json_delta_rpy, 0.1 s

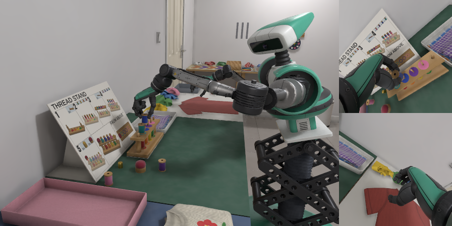R 522 -296 129, 40 -3 -92, 91 -8 40, 47, tips 14 16 124, 21 78 125, 4 78 125, -13 78 122, -28 80 110. L 668 285 151, 4 0 -100, -99 9 -4, 17, tips 16 -30 124, 23 -61 126, 6 -63 125, -10 -43 56, -22 -42 51. Base. Camera 331 1307 496, 21 -93 -30, -97 -22 1

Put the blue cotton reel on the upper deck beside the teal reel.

{"left": {"position": {"x": 0.1, "y": 0.0, "z": -0.9}, "grip": 0.02}}
